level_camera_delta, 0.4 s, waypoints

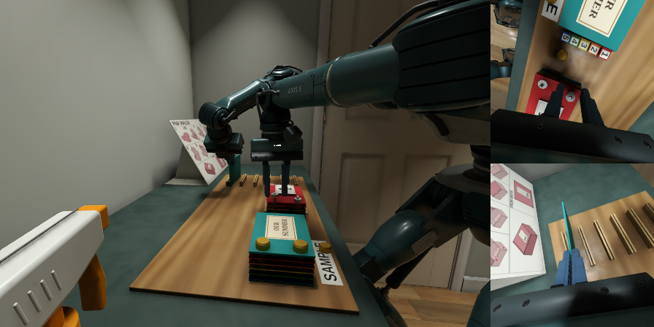R -48 147 745, 17 71 69, 97 0 -24, 2. L 70 168 494, 2 100 -2, -100 2 -3, 28. Base. Camera 887, 0 21 98, 100 0 0

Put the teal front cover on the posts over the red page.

R508462496492491501498 L501484485493457494517 B500500500
